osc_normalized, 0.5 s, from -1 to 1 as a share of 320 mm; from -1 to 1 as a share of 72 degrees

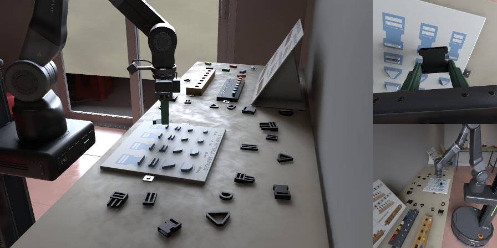R 446 55 67, 0 1 -100, -28 96 1, 47. Base. Camera 737 -823 457, -23 88 -41, 97 25 0

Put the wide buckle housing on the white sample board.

[-0.034, -0.406, -0.022, 0.000, 0.001, -0.178, 0.34, 0.000, 0.000, 0.000]
